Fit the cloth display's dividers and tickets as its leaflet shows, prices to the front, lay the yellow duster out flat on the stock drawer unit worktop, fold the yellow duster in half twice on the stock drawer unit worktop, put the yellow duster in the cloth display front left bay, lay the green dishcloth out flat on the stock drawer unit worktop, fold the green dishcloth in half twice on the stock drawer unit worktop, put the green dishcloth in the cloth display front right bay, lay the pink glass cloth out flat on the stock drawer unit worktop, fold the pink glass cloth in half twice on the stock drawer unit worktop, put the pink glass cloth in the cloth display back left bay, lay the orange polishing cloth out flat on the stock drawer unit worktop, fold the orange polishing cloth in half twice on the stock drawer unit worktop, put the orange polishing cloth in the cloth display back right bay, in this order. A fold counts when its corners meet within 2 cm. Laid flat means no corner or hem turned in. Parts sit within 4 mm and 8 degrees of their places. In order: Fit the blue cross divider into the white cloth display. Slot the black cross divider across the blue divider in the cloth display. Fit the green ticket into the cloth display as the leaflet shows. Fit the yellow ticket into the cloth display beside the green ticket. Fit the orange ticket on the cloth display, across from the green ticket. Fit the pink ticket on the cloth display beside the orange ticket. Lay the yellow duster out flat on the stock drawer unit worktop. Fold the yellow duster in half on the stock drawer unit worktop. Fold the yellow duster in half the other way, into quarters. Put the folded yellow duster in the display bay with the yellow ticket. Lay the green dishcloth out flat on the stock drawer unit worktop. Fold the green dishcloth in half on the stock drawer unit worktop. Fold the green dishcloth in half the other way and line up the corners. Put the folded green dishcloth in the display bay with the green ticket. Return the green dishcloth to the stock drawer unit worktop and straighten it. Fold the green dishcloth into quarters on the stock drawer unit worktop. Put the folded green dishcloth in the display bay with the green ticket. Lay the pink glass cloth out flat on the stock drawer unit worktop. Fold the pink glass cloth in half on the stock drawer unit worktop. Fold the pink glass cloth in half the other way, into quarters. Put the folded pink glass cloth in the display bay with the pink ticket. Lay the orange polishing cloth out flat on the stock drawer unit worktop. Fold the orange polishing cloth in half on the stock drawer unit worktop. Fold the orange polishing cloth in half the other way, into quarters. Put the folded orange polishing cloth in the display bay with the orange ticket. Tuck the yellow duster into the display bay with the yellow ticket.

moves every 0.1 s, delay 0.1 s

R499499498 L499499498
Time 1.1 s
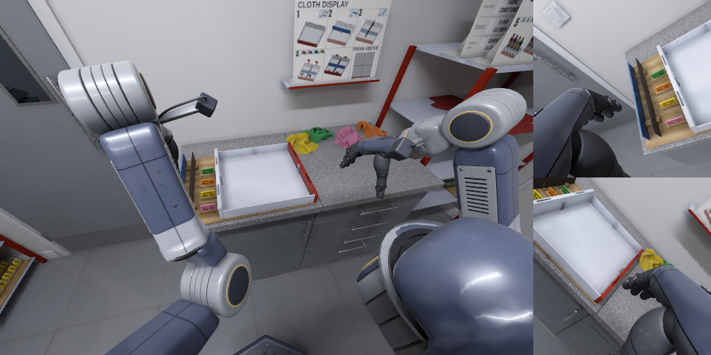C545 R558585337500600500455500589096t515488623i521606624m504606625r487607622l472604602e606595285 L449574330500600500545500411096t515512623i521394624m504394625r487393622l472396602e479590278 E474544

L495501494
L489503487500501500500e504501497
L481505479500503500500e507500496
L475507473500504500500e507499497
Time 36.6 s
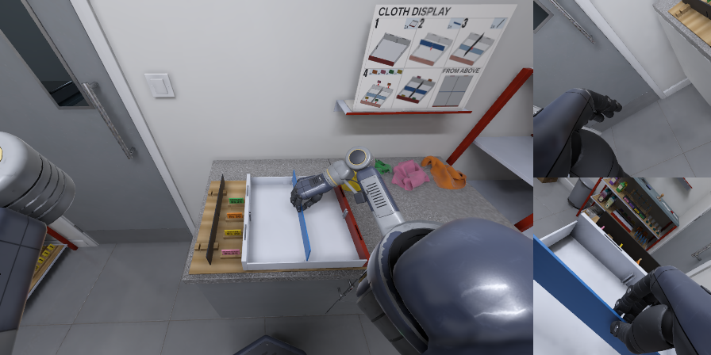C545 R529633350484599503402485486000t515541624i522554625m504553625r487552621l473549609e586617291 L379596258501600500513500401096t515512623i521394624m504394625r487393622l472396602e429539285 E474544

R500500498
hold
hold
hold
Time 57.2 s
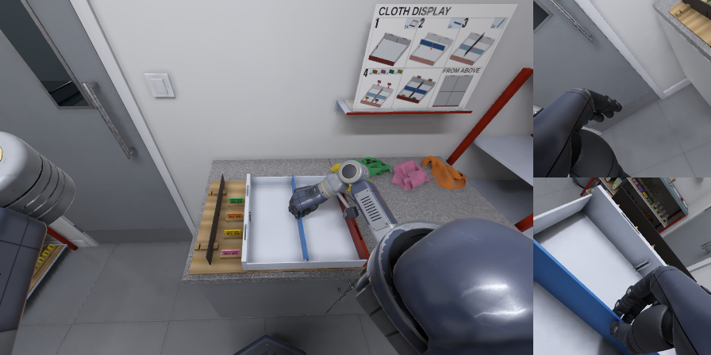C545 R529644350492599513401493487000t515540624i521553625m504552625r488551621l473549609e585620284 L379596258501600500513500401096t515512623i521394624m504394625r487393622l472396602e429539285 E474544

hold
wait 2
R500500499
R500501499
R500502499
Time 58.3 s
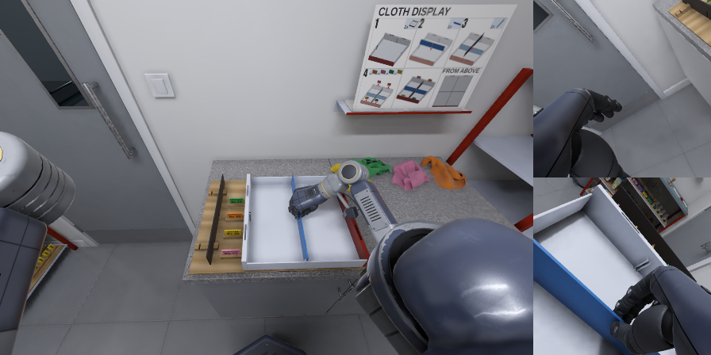C545 R529644350492599513401493487000t515540624i520553625m505552625r488551621l473549609e585620284 L379596258501600500513500401096t515512623i521394624m504394625r487393622l472396602e429539285 E474544

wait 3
R500500499t503520492i499486494m500496499r500498499
Rt500504499i500497499m500499500r500499500
Rt500499500i501501500m500501500r500501500l500501500
Rt500498500i501502500m500503500r500503500l500503500
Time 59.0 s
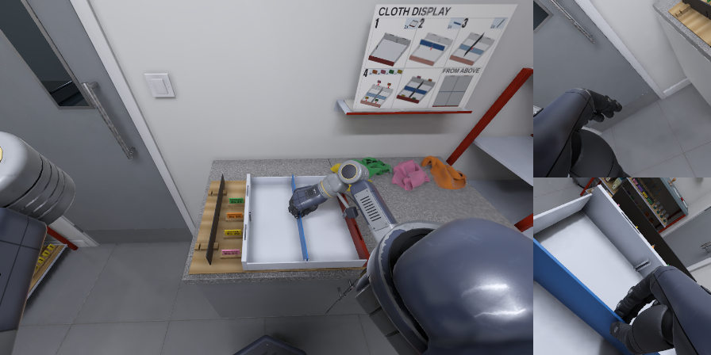C545 R529644350492599513401493487000t514538624i520554625m505553625r487552622l473549609e585620284 L379596258501600500513500401096t515512623i521394624m504394625r487393622l472396602e429539285 E474544

Rt500497500i500503500m500504500r500504500l500504500
Rt500494500i500506500m500506500r500508500l500509500
Rt501490500i500511500m500510500r500511500l500515500
Rt501492500i501509500m499509500
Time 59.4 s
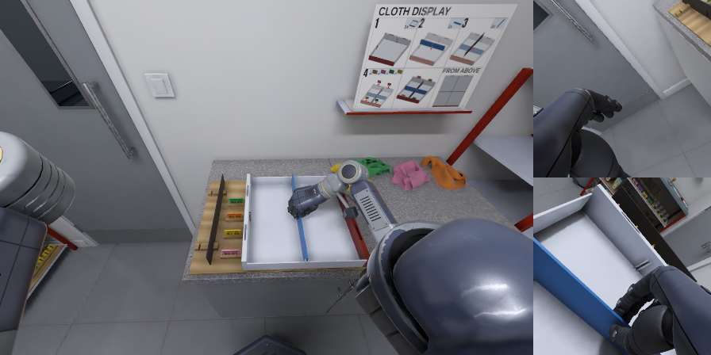C545 R529644350492599513401493487010t514534624i520559625m505559625r487558621l473556609e585620284 L379596258501600500513500401096t515512623i521394624m504394625r487393622l472396602e429539285 E474544

Rr500507500l500509500
Rr500503500l500504500
hold
hold
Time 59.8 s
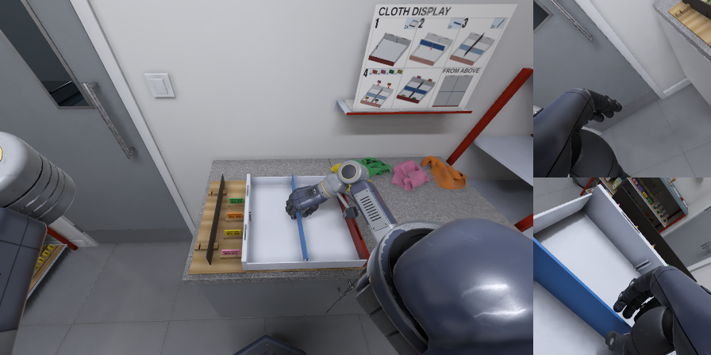C545 R529644350492599513401493487024t515527624i521566625m504566625r487567621l473568609e585620284 L379596258501600500513500401096t515512623i521394624m504394625r487393622l472396602e429539285 E474544

hold
R500491498
R499483498
R494477499
R487473500
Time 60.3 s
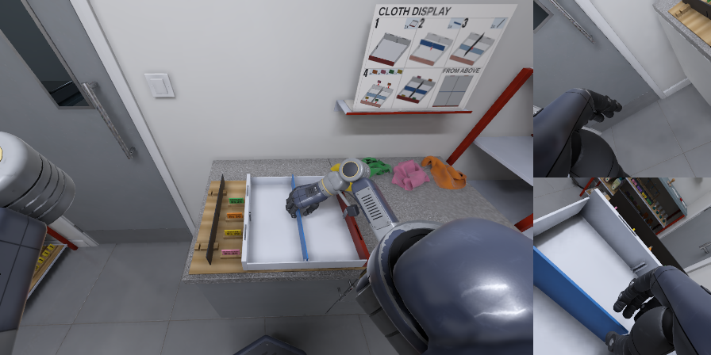C545 R528640350492599513401493487024t515527624i521566625m504566625r487567621l473568609e586618287 L379596258501600500513500401096t515512623i521394624m504394625r487393622l472396602e429539285 E474544

R478475500
R470480500
R467484501e495491523
R467487502499499501500e494490524
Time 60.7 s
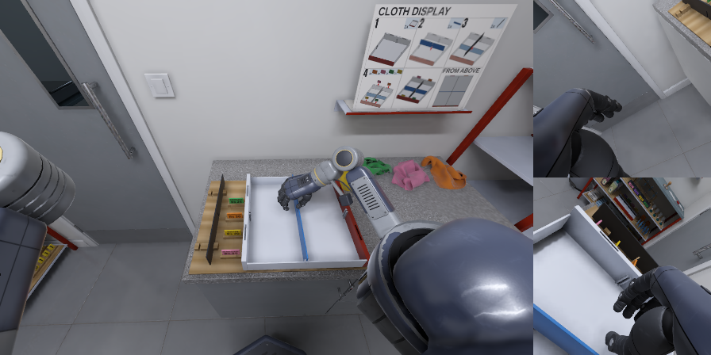C545 R518630351492599513401494487024t515527624i521566625m504566625r487567621l473568609e585614296 L379596258501600500513500401096t515512623i521394624m504394625r487393622l472396602e429539285 E474544

R466493502498499501500
R464498503498499501500
R464501504498498501500
R464501504498498501500
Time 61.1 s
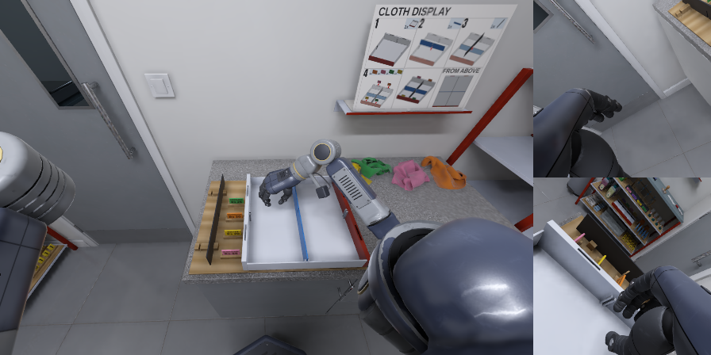C545 R502628352491599509401492485024t515527624i521566625m504566625r487567621l473568609e579611306 L379596258501600500513500401096t515512623i521394624m504394625r487393622l472396602e429539285 E474544

R463501503497498501500
R463501503497498501500
R464500504498499501500e480491521
R464500503498499501500e480490520
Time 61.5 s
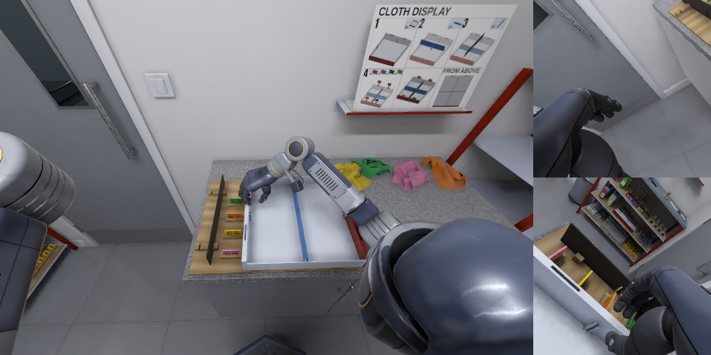C545 R486628354490599504402491482024t515527624i521566625m504566625r487567621l473568609e570608316 L379596258501600500513500401096t515512623i521394624m504394625r487393622l472396602e429539285 E474544

R464500503498498501500
R464501503498498501500
R465502503498499501500
R466505503498499501500t500501500i500501500r500499500l500499500
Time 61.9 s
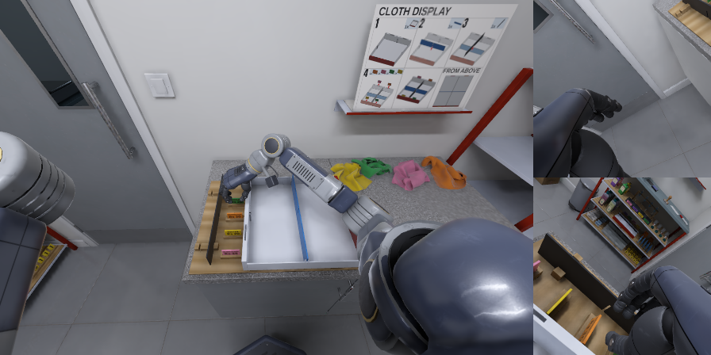C545 R470629355489599500403489480024t515527624i521566625m504566625r487567621l473568609e559604323 L379596258501600500513500401096t515512623i521394624m504394625r487393622l472396602e429539285 E474544

R469512501t500506499i500498500m500499500
R473519498t500502500m500498500r500498500
R480518497t500506499r500499500
R486512498t500499500
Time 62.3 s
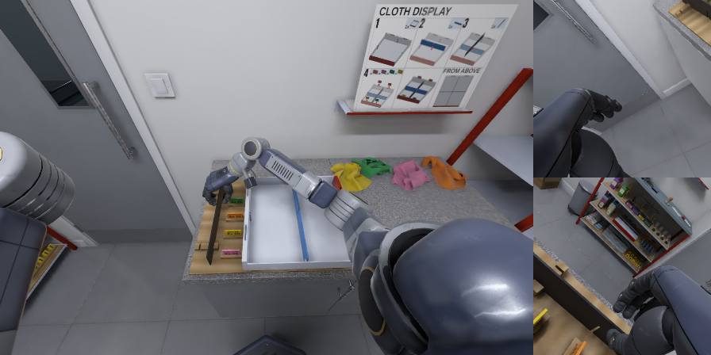C545 R457635355489599498403489480020t515530624i521565625m504565625r487565621l473567609e550605325 L379596258501600500513500401096t515512623i521394624m504394625r487393622l472396602e429539285 E474544

R493506499
hold
hold
hold
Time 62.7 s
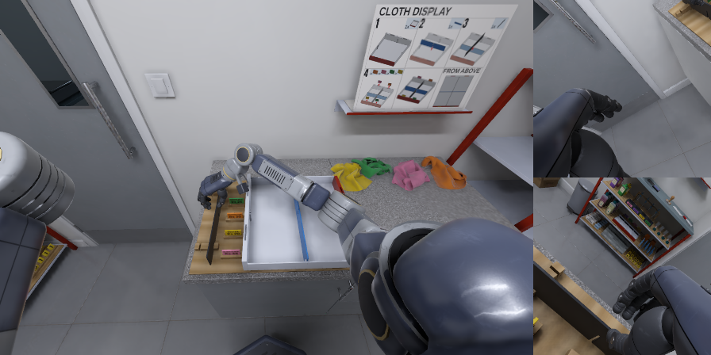C545 R454638355489599499403489480020t515530624i521564625m504564625r487565621l473567609e549605325 L379596258501600500513500401096t515512623i521394624m504394625r487393622l472396602e429539285 E474544

hold
R501499499
R502499499
hold
hold
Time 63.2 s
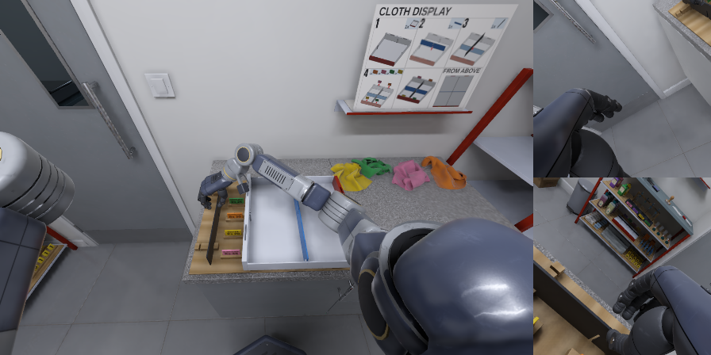C545 R454637355489599499403489480020t515530624i521564625m504564625r487565621l473567609e549605324 L379596258501600500513500401096t515512623i521394624m504394625r487393622l472396602e429539285 E474544

hold
R500501499
R500503499
R500504499
R501505499e500499501
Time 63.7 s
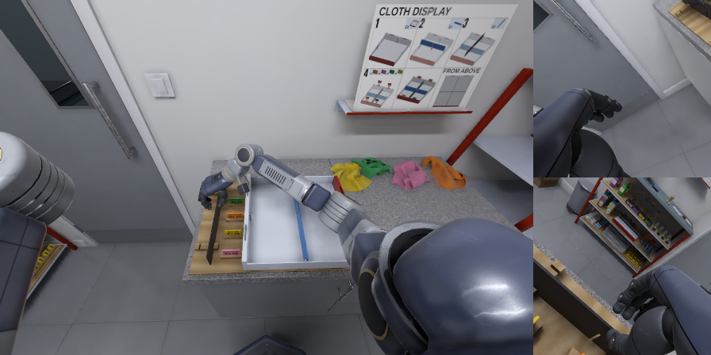C545 R454638355488599499403488480020t515530624i521564625m504564625r487565621l473567609e549606324 L379596258501600500513500401096t515512623i521394624m504394625r487393622l472396602e429539285 E474544

R501505499
R501505500
R500505499
R500505499
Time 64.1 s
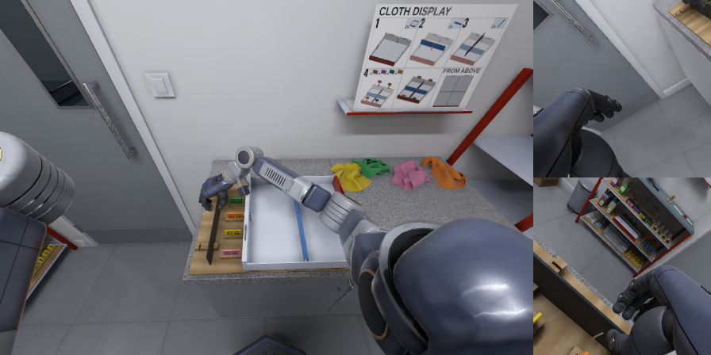C545 R454641356489599499403489480020t515530624i521564625m504564625r487565621l473567609e549606324 L379596258501600500513500401096t515512623i521394624m504394625r487393622l472396602e429539285 E474544

R501505499
R501505499
R501505499
R501505499
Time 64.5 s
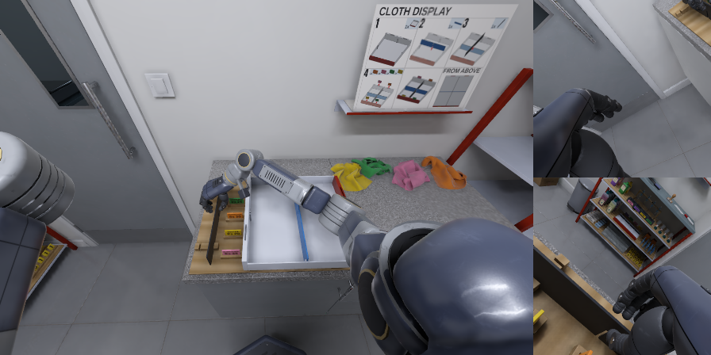C545 R454643356488599499403488480020t515530624i521564625m504564625r487565621l473567609e549607323 L379596258501600500513500401096t515512623i521394624m504394625r487393622l472396602e429539285 E474544

R501505499
R500505499
R500505499
R500505499
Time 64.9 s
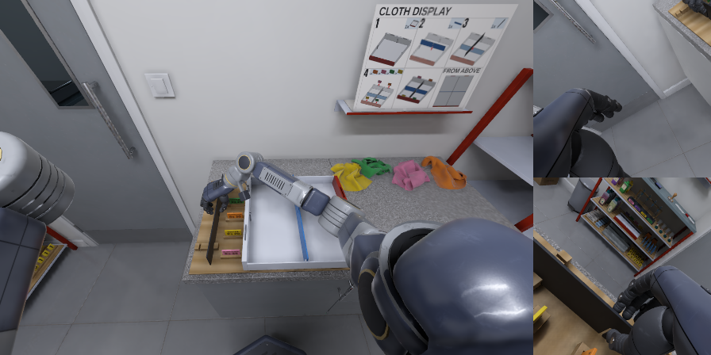C545 R454646355489599499403489480020t515530624i521564625m504564625r487565621l473567609e549608322 L379596258501600500513500401096t515512623i521394624m504394625r487393622l472396602e429539285 E474544

R501503499
R501501499
hold
hold
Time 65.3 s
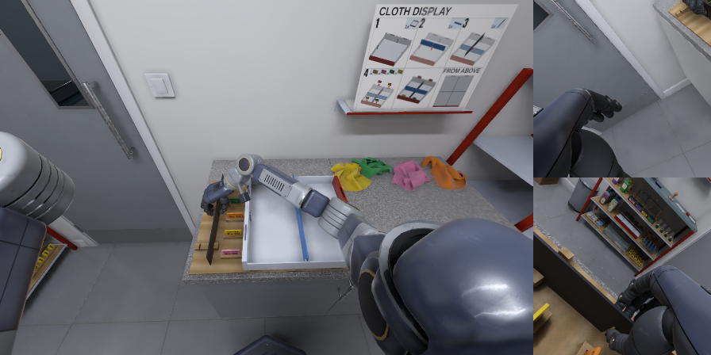C545 R454647355489599499403489480020t515530624i521564625m504564625r487565621l473567609e549608322 L379596258501600500513500401096t515512623i521394624m504394625r487393622l472396602e429539285 E474544

Rt500501500i500498500m500498500r500498500l500498500
Rt500503500i500496500m500495500r500495500l500496500
Ri500496500l500496500
Rt500503500i500496500m500495500r500495500l500496500
Rt500503500i500496500m500495500r500495500l500496500
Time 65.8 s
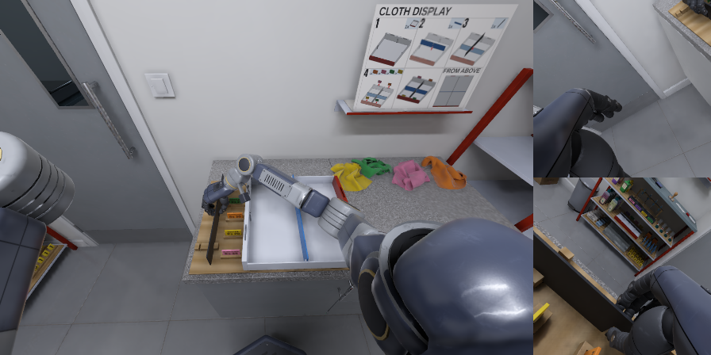C545 R454647355489599499403489480013t515532624i521560625m504560625r487560621l473563609e549608322 L379596258501600500513500401096t515512623i521394624m504394625r487393622l472396602e429539285 E474544

Ri500496500m499495500r500495500l500496500
Rt500503500i500495500m499495500r500495500l500496500
Rt500503500i500495500m500495500r500495500l500496500
Rt500503501i500495500m500496500r500496500l500496500
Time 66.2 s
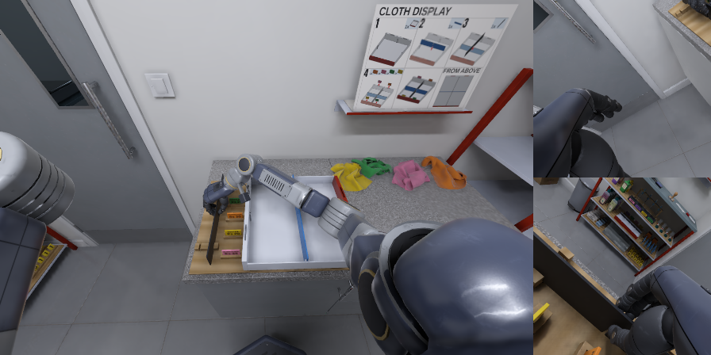C545 R454647355489599499403489480003t515536624i521555626m504553626r487553622l472558609e549608322 L379596258501600500513500401096t515512623i521394624m504394625r487393622l472396602e429539285 E474544

Rt500504500l500496500
Rt501510496i499495497m500497498r500496500l500493500
Rt502523489i499488494m501494496r500496500
Rt504534481i498481490m501491494
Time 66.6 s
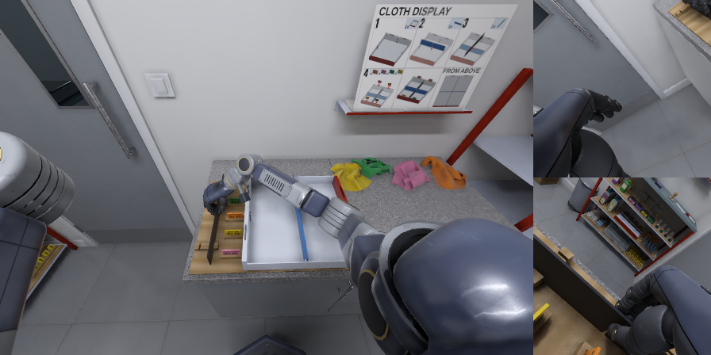C545 R454647356489599499403489480000t516538624i521553625m504551625r487549622l472551609e549608322 L379596258501600500513500401096t515512623i521394624m504394625r487393622l472396602e429539285 E474544

Rr501494497
Ri497480491m501490495r502493497
Rt503531484
Ri497480490
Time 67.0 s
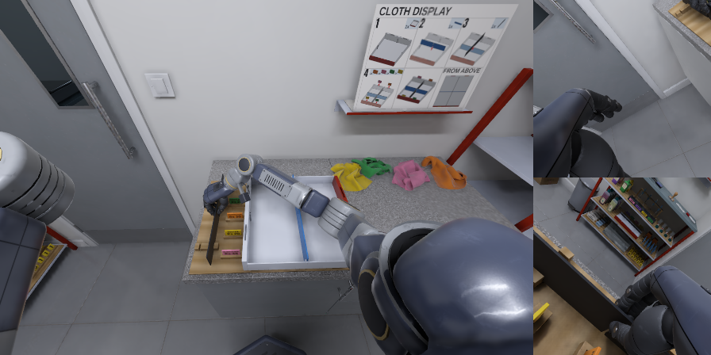C545 R454647355489599499403489480000t517540623i523553625m505551625r487548622l472549609e549608322 L379596258501600500513500401096t515512623i521394624m504394625r487393622l472396602e429539285 E474544

hold
hold
R501495500
R501490500
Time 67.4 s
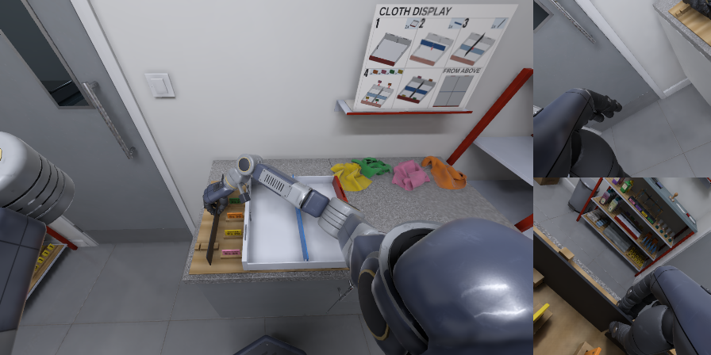C545 R454647355489599499403489479000t516539623i520553625m505551625r488548622l472549609e549608322 L379596258501600500513500401096t515512623i521394624m504394625r487393622l472396602e429539285 E474544

R501484499
R501481499
R501480499
R501479499e501490507
